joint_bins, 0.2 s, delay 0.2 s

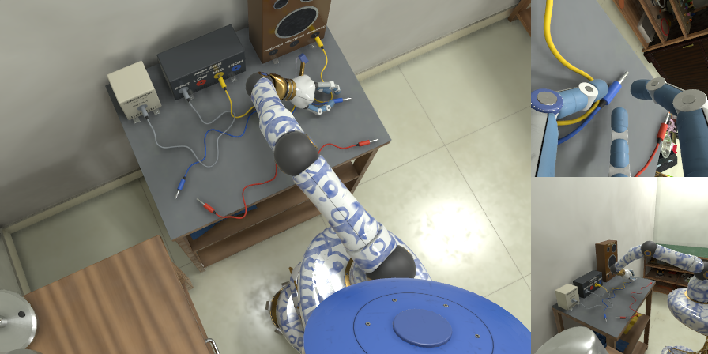R joints -24 64 -24 74 148 -70 6, 584 -101 41, -14 -81 -57, -90 -14 42, 26, tips 0 -22 147, 18 10 146, -18 11 147. Torso joints 552. Base. Camera -1 332 1570, 27 -11 -96, -36 -93 0

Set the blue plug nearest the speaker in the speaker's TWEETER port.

129 129 129 126 129 127 126 47 128 128 128 128 128 128 128 128 128 128 128 128 128
